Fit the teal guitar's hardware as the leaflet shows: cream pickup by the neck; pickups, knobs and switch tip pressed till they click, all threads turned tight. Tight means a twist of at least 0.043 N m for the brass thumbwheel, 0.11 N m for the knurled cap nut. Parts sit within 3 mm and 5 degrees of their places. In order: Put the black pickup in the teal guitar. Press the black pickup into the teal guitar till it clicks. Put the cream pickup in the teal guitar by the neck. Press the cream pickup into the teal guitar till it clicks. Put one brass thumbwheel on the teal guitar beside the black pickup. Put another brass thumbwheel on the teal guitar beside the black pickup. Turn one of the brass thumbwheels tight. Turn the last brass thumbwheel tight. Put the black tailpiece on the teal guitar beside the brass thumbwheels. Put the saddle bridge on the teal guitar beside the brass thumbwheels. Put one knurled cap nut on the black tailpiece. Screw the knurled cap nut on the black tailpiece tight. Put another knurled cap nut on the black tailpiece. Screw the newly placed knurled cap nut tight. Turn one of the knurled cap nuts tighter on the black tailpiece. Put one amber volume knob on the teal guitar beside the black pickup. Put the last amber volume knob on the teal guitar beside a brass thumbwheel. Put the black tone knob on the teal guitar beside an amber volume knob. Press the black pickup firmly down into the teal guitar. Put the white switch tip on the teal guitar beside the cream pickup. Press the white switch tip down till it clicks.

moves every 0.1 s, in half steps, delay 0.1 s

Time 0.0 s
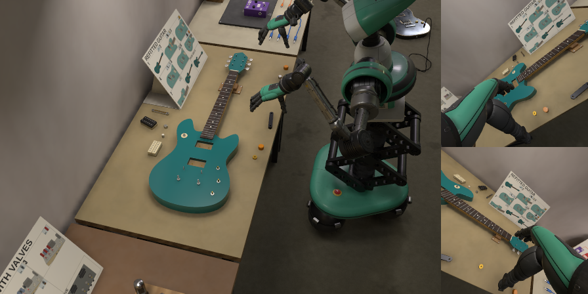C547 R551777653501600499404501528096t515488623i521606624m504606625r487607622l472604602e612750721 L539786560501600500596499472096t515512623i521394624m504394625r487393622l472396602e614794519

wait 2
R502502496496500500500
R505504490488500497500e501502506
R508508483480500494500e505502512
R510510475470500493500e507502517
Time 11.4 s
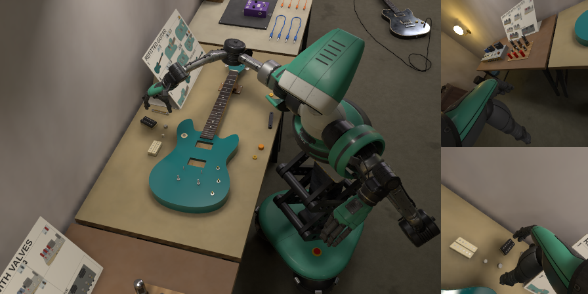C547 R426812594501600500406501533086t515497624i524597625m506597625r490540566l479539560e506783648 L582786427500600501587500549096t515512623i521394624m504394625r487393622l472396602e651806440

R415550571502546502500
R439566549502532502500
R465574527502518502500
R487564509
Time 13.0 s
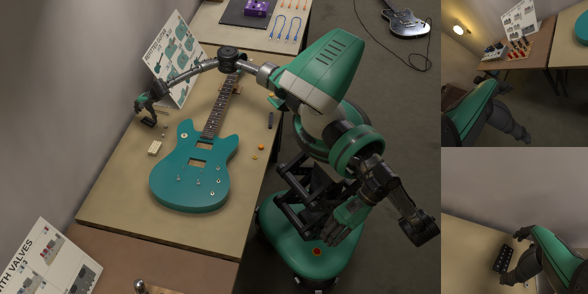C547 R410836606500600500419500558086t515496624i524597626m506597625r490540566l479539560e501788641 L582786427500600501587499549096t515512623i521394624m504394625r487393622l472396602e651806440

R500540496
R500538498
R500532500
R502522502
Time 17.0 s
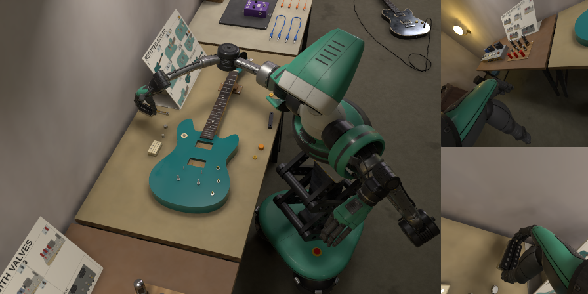C547 R413820602500600500417500556065t515504624i524584625m506584625r490541556l478541551e501784641 L582786427500600501587499549096t515512623i521394624m504394625r487393622l472396602e651806440

R578478411500486498500
R583492405500486498500
R585498403500486500500
R585500401500486500500e488490481
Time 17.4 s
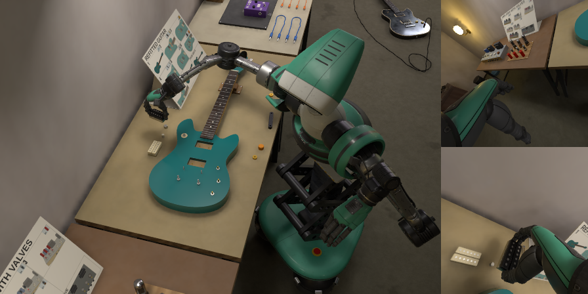C547 R429815585499600500413499549065t515504624i524584625m506584625r490543556l478541551e501782641 L582786427500600501587499549096t515512623i521394624m504394625r487393622l472396602e651806440

R585502401498486498500
R585500401498486498500
R585502401500486498500
R585500401500486498500
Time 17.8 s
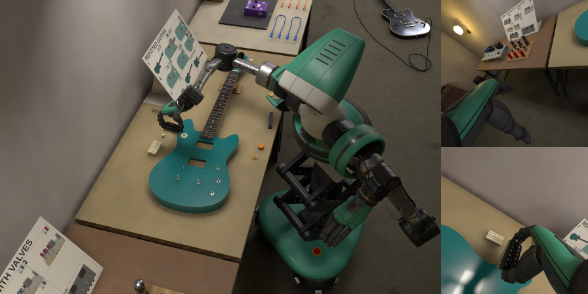C547 R448815563499600500408499539065t515504624i524584625m506584625r490543556l478541551e496781633 L582786427500600501587499549096t515512623i521394624m504394625r487393622l472396602e651806440

R585502403498486498500e473488441
R585508403498484498500e474488435
R574522418500486500500e477496440
R554544439500490500500e482510450
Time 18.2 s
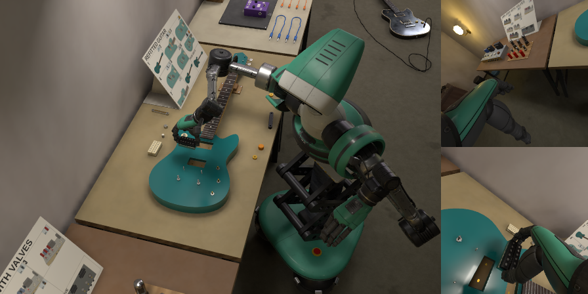C547 R464817544500600500404500530065t515504624i524584625m506584625r490543556l478541551e491779621 L582786427500600501587499549096t515512623i521394624m504394625r487393622l472396602e651806440

R529552464e490514473
R513550485e495514490
R504532498
R502518500
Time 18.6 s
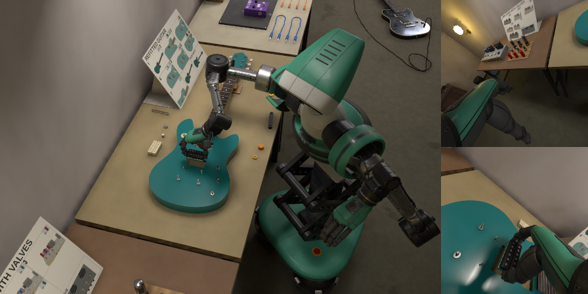C547 R468826539500600500404500528065t515504624i524584625m506584625r490543556l478541551e489781617 L582786427500600501587499549096t515512623i521394624m504394625r487393622l472396602e651806440

R500504500500498500500
hold
hold
hold
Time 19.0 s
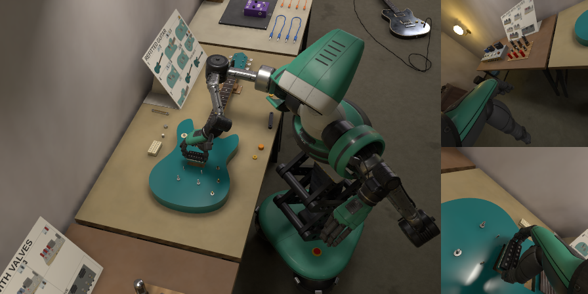C547 R468827539500600500404500527065t515504624i524584625m506584625r490543556l478541551e489782618 L582786427500600501587500549096t515512623i521394624m504394625r487393622l472396602e651806440

R500504502
R500510502
R502516502
R502518502
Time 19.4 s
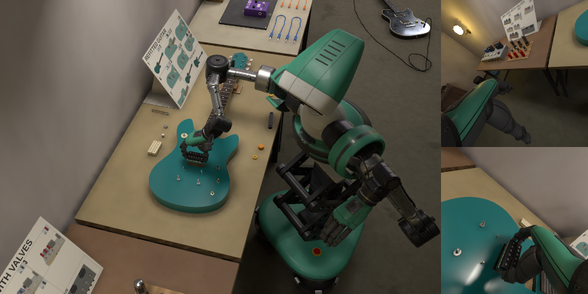C547 R468829540500600500404500527065t515504624i524584625m506584625r490543556l478541551e489783618 L582786427500600501587499549096t515512623i521394624m504394625r487393622l472396602e651806440

R500516502
R500510500
R500506500
hold
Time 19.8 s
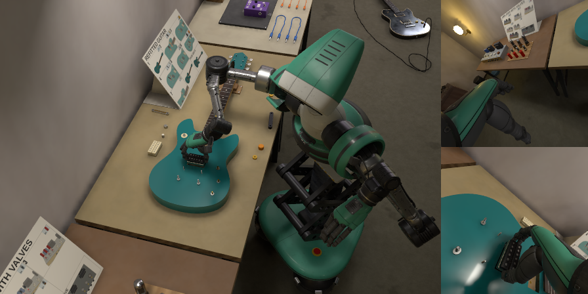C547 R468832540500600500404500527065t515504624i524584625m506584625r490543556l478541551e489784618 L582786427500600501587499549096t515512623i521394624m504394625r487393622l472396602e651806440

hold
hold
hold
Rt502518500
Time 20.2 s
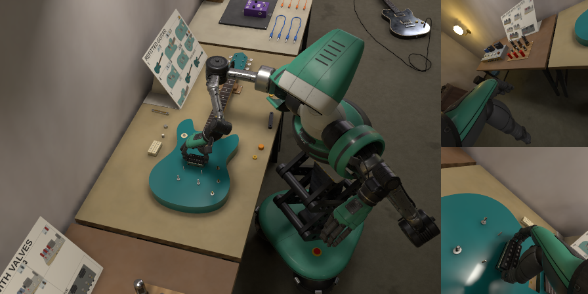C547 R468832540500600500404500527065t515504624i524584625m506584625r490543556l478541551e489784618 L582786427500600501587499549096t515512623i521394624m504394625r487393622l472396602e651806440

hold
hold
R500500500498498496500
R500500500497498494500
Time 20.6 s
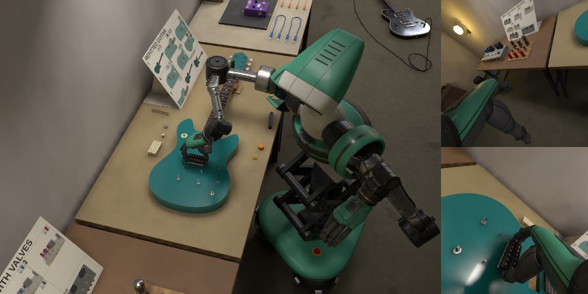C547 R468832540500600500404500527065t516504625i524584625m506584625r490543556l478541551e489784618 L582786427500600501587499549096t515512623i521394624m504394625r487393622l472396602e651806440

R500502502
R500504502
R502506500
Rt500518499m499492499
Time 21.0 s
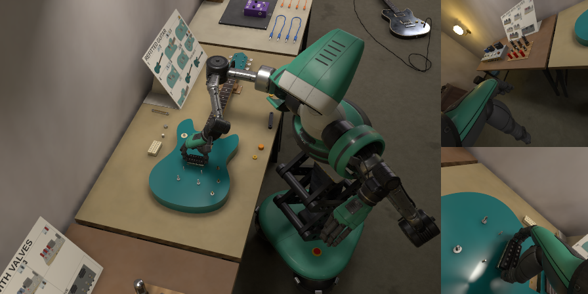C547 R468833540503600499404503526065t516504625i524584625m506584625r490543556l478541551e490785619 L582786427500600501587499549096t515512623i521394624m504394625r487393622l472396602e651806440

R500502500
R500502500
hold
hold
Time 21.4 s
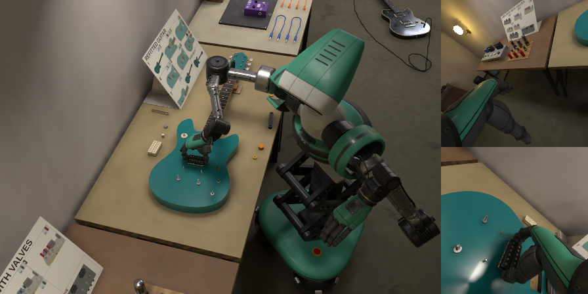C547 R468834540503600499404503526065t516504624i524584625m506584625r490543556l478541551e489785619 L582786427500600501587499549096t515512623i521394624m504394625r487393622l472396602e651806440

hold
hold
hold
R500502500
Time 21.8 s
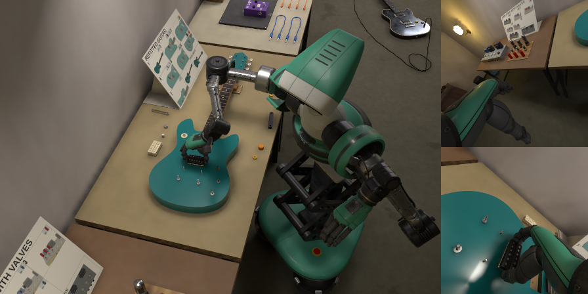C547 R468834540503600499404503526065t515504624i524584625m506584625r490543556l478541551e489785619 L582786427500600501587499549096t515512623i521394624m504394625r487393622l472396602e651806440

R500506500
R502508500
R502508500
hold
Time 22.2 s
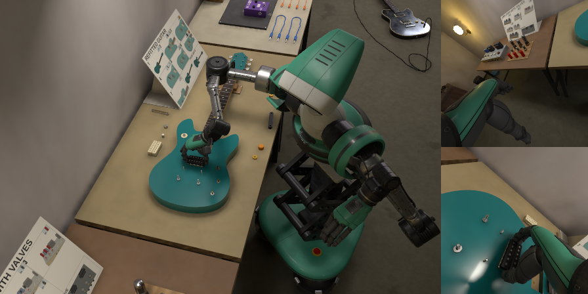C547 R468835540502600499404503526065t515504624i524584625m506584625r490543556l478541551e489785619 L582786427500600501587499549096t515512623i521394624m504394625r487393622l472396602e651806440

hold
Rt500509500i500495500m500496500
R502500500t500499500i500499500m500499500
Ri500501500m500501500
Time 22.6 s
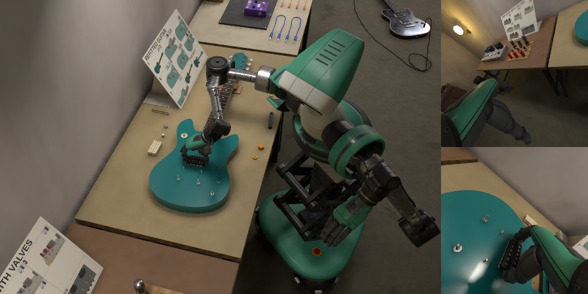C547 R468835540502600499404502526067t515503624i524585625m506585625r490543556l478541551e489785619 L582786427500600501587499549096t515512623i521394624m504394625r487393622l472396602e651806440

Rt500499500i500502500m500502500
Rt500498500i500502500m500502500
R500500500t500497500i500502500m500503500
Rt500495500i500508500m500509500r500498503l500499503
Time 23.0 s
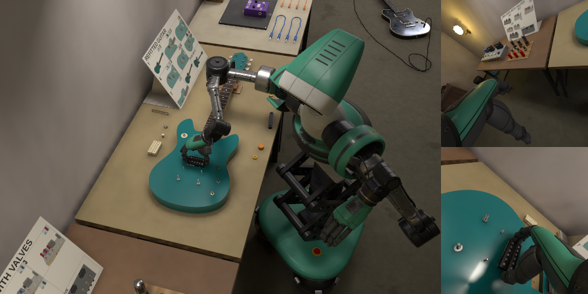C547 R468835540502600499404503526071t515502624i524587625m506587625r490543556l478541551e489785619 L582786427500600501587499549096t515512623i521394624m504394625r487393622l472396602e651806440

Rt500498500i500509500m500510500r500497504
Ri500507500m501509501r500498507l501498506
R500494500t500501500i500501500l500499504
R500486500t500501500i500498500r500500504l500500502
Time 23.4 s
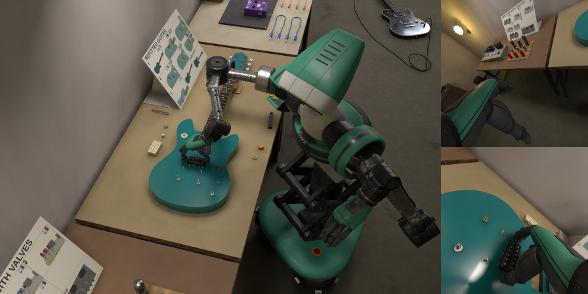C547 R468834540502600499404503526083t515499624i524596625m506596626r490540563l478539556e489785619 L582786427500600501587500549096t515512623i521394624m504394625r487393622l472396602e651806440

R494476501m501500500r500500502l500500502
R486466505m500497500r500500502
R473470508
R461484513m499498500l501500501
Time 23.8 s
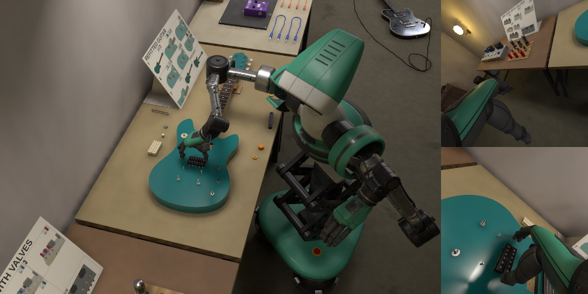C547 R466829540502600498404503526081t515499624i524594625m507596626r490540565l478539558e490784619 L582786427500600501587499549096t515512623i521394624m504394625r487393622l472396602e651806440

R457504512t500505500i500495500m500496500l501500501
R465518509m500496500e503500510
R481524506i500497500m500496500
R494520503t500505500i500498500
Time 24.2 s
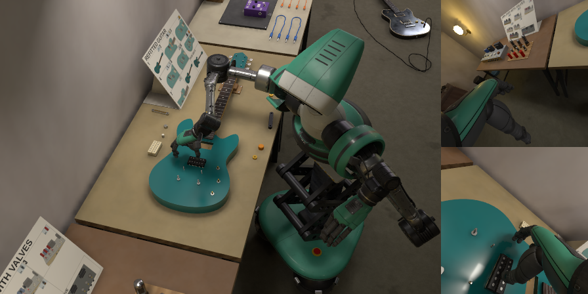C547 R459831542503600499404503526072t515503624i524589625m506591626r490540566l479539559e490784621 L582786427500600501587499549096t515512623i521394624m504394625r487393622l472396602e651806440

R500514502t500501500i500499500
Ri500501500
R500508500i500501500
Rt500499500
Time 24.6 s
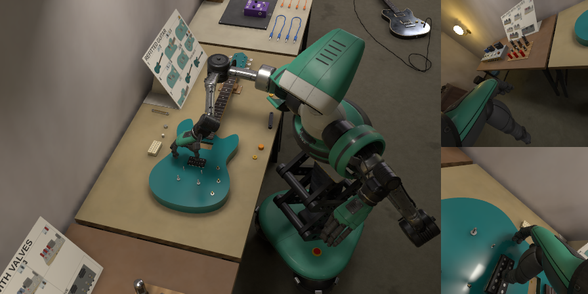C547 R458832542503600498404503526071t515504624i524589625m506590626r490540566l479539559e490784622 L582786427500600501587500549096t515512623i521394624m504394625r487393622l472396602e651806440

hold
hold
R502510500
R502512500t501500501
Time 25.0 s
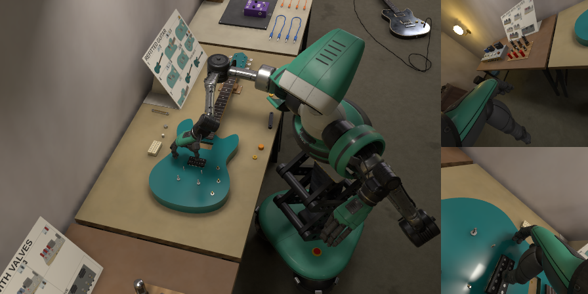C547 R458833542503600498404503526071t515504624i524589625m506590626r490540566l479539559e490785622 L582786427500600501587500549096t515512623i521394624m504394625r487393622l472396602e651806440

R502514500
R502518500
R502520500
R502524502
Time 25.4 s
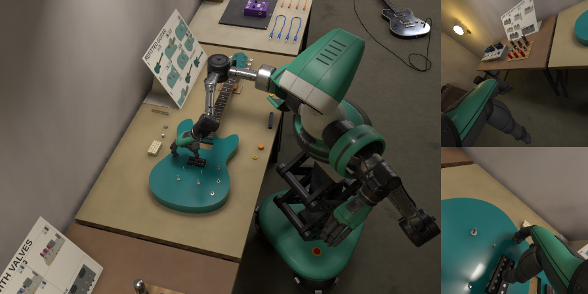C547 R458833542503600497404504526070t514505625i524589625m506590626r490540566l479539559e490785622 L582786427500600501587500549096t515512623i521394624m504394625r487393622l472396602e651806440

R502526500
R502528500
Rt502500500
hold
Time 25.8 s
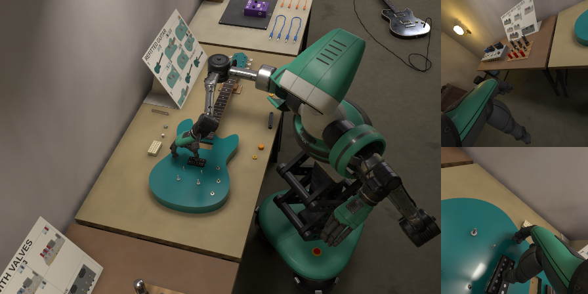C547 R458833542504600497404505526071t514504625i524589625m506590626r490540566l479539559e490785622 L582786427500600501587500549096t515512623i521394624m504394625r487393622l472396602e651806440

Rt503500500
hold
hold
R504518500t504500501
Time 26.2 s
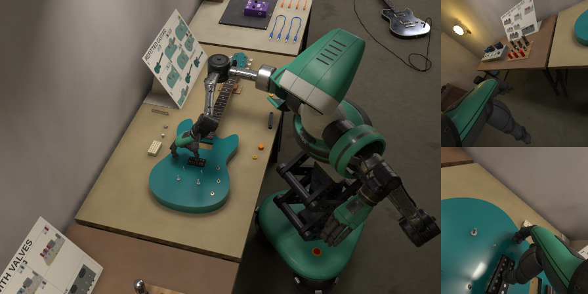C547 R458833542505600496404505526071t514504624i524589625m506590626r490540566l479539559e490785622 L582786427500600501587500549096t515512623i521394624m504394625r487393622l472396602e651806440

R504510500
R502500500
R502488500
R502468498
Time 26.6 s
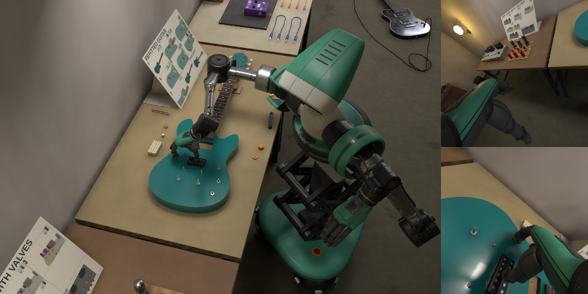C547 R458833543504600498404505526070t516505625i524589625m506590626r490540566l479539559e490785622 L582786427500600501587499549096t515512623i521394624m504394625r487393622l472396602e651806440

R500446500502498504500t499500500
R489428509502486502500
R472420520502468500500e515474533
R453438532500446500500t499500500e527482559
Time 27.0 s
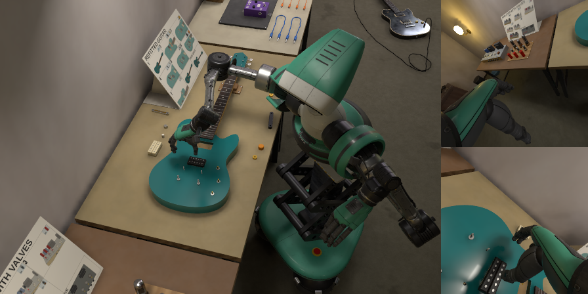C547 R457821543502600499402502520071t516504625i524589625m506590626r490540566l479539559e491782622 L582786427500600501587500549096t515512623i521394624m504394625r487393622l472396602e651806440

R440468541500428500500t499496500i500504500m500503500
R431492548500418500500t499492500i500508500m500507500
R429498550500414500500
R429502548498414500500
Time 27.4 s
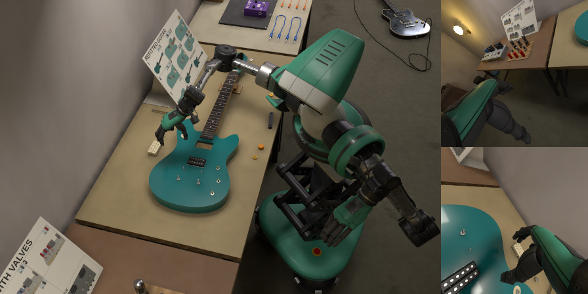C547 R444815553503600501407503464084t515497625i524596625m506596626r490540566l479539559e499782638 L582786427500600501587500549096t515512623i521394624m504394625r487393622l472396602e651806440

R429502548498416502500
R429506548498416502500
R431510548498416502500
R434532544498420500500
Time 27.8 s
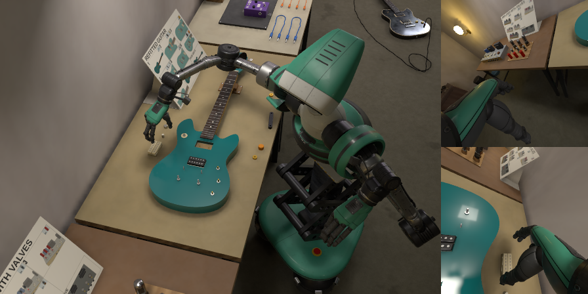C547 R429815562501600501442501418086t515496625i524597625m506597626r490540566l479539559e499785639 L582786427500600501587500549096t515512623i521394624m504394625r487393622l472396602e651806440

R442558539498430500500e475512460
R464580525498454500500
R485582513500478502500
R498568504
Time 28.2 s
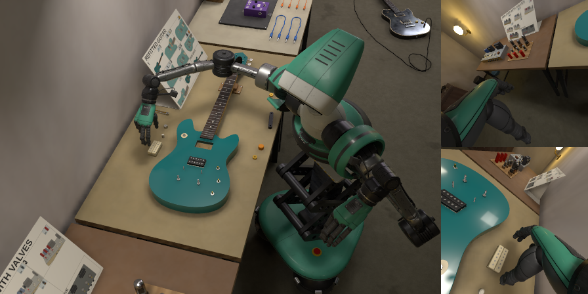C547 R421829567501600500473500404086t515496625i524597625m506597626r490540566l479539559e496789633 L582786427500600501587499549096t515512623i521394624m504394625r487393622l472396602e651806440

R500544502500498502500
R500522500
R502512500
hold
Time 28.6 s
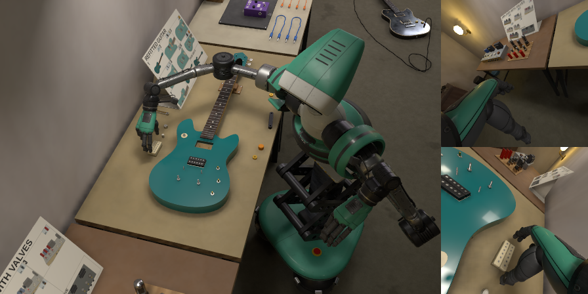C547 R421835568500600500474500403086t515496625i524597625m506597626r490540566l479539559e496791634 L582786427500600501587500549096t515512623i521394624m504394625r487393622l472396602e651806440

hold
hold
R500504496500504500500
R503510490500508500500
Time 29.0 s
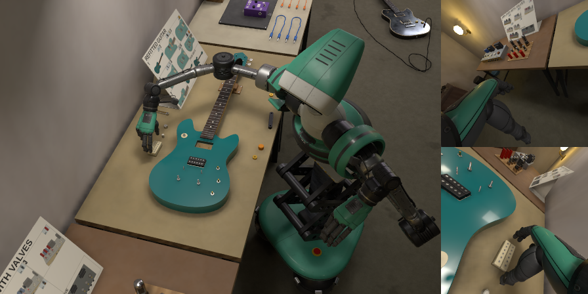C547 R421835568500600500474500404086t515496625i524597625m506597626r490540566l479539559e496791634 L582786427500600501587500549096t515512623i521394624m504394625r487393622l472396602e651806440

R503520490500510500500
R503526492
R502530496500504500500
R502528498
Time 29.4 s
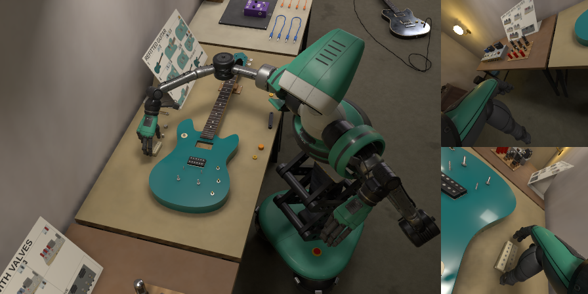C547 R422840566500600500468500405086t515496625i524597625m506597626r490540566l479539559e496792634 L582786427500600501587499549096t515512623i521394624m504394625r487393622l472396602e651806440

R500522500
R500514500
R500506500
hold
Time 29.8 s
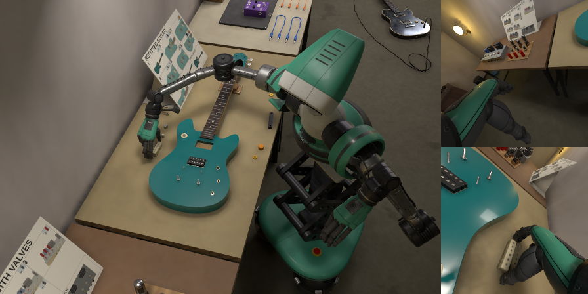C547 R422844566500600500468500405086t515496625i524597625m506597626r490540566l479539559e496793634 L582786427500600501587499549096t515512623i521394624m504394625r487393622l472396602e651806440

hold
R500500500
hold
hold
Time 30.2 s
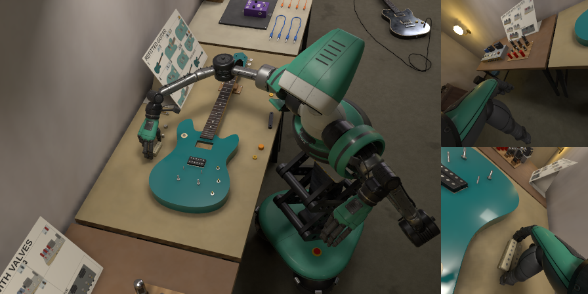C547 R422844566500600500468500405086t515496625i524597625m506597626r490540566l479539559e496793634 L582786427500600501587500549096t515512623i521394624m504394625r487393622l472396602e651806440

R498498500500498500500
Rt500501500i500497500m500498500
R498500500500498500500t500503500i500495500m500496500
Ri500495500m500496500
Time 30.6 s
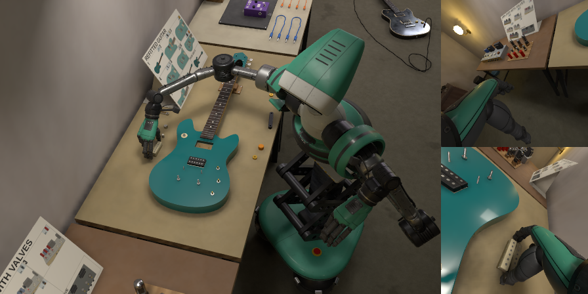C547 R421844566500600500469500405082t515498625i524594625m506595626r490540566l479539559e496793634 L582786427500600501587499549096t515512623i521394624m504394625r487393622l472396602e651806440

Rt500503500i500495500m500496500
Rt500503500i500495500m500495500
Ri500495500
Rt500502500i500495500m500495500
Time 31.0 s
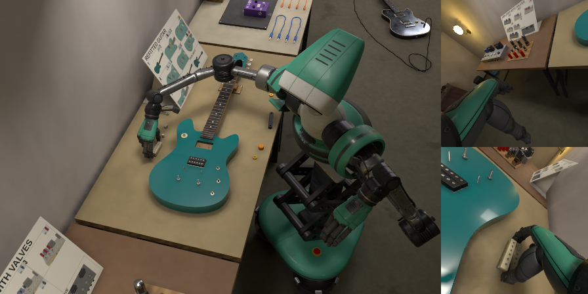C547 R421844566500600500469500405074t515501625i524589625m506590626r490540566l479539559e496793634 L582786427500600501587499549096t515512623i521394624m504394625r487393622l472396602e651806440

Rt500503500i500495500m500495500
Rt500500499i500495500m500495500
Rt500497500i500499500m500495500
Ri500501500m500495500
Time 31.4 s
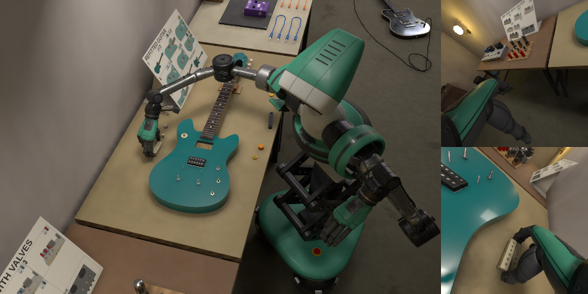C547 R421844566500600500469500405069t515500624i524584625m506584626r490540566l479539559e496793634 L582786427500600501587499549096t515512623i521394624m504394625r487393622l472396602e651806440

Rt500503500i500499500m500500499
Rt500511500i500496500m500497499r500500499
Rt501517500i500492499m500494498r500500497l500500497
Rt501519500i499491499m500490498
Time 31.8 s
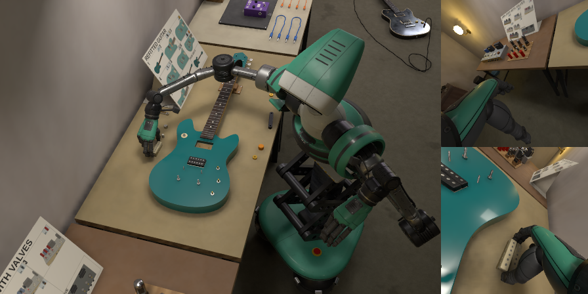C547 R421844566500600500469500405067t515502624i524583625m506583625r490540565l479539559e496793634 L582786427500600501587499549096t515512623i521394624m504394625r487393622l472396602e651806440

Rt501517500r500500497
Rt500518500i499490500m500489499r500500497l501501498
Rl501501498
Rt500519500r500500497l501501498
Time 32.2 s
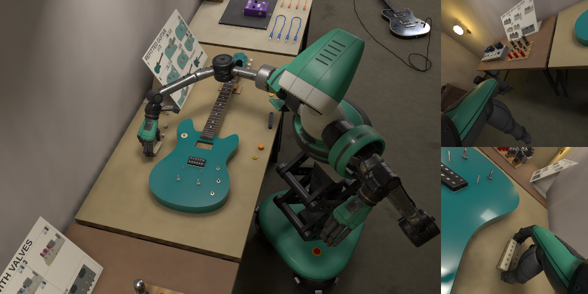C547 R421844566500600500469500405065t515502624i523582626m506582625r490540561l479540555e496793634 L582786427500600501587499549096t515512623i521394624m504394625r487393622l472396602e651806440

Rl500500498
R500486500r500501497l500500498
R500466500
R500434500r500501498l500501498
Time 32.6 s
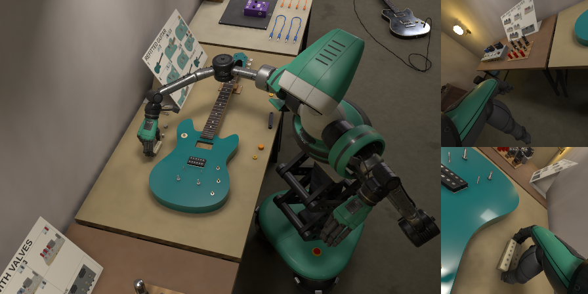C547 R421841566500600500469500405065t515502624i524582626m506582626r490541558l479540553e496793634 L582786427500600501587499549096t515512623i521394624m504394625r487393622l472396602e651806440

R502408500e496468498
R507392487
R519390466500502500500r499501499
R536414439500504500500
